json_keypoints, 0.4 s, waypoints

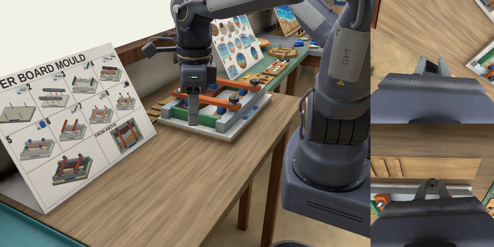R 622 -172 76, 0 0 -100, 12 -99 0, 29. L 331 298 192, 0 0 -100, 48 -88 0, 31. Base. Camera 5 892 515, 45 -77 -45, -86 -50 0
{"right": {"points": [621.7, -172.3, 196.4, 618.9, -148.2, 76.4, 624.7, -196.6, 76.5]}, "left": {"points": [330.6, 298.2, 312.3, 342.8, 275.8, 192.3, 318.4, 320.2, 192.2]}, "base": [0.0, 0.0, 0.000]}

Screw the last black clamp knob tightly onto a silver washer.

{"right": {"points": [598.6, -106.3, 227.3, 593.1, -98.3, 107.3, 604.8, -114.6, 107.3]}, "left": {"points": [330.6, 298.3, 312.3, 342.9, 275.8, 192.4, 318.4, 320.2, 192.2]}, "base": [0.1, 0.0, 0.000]}
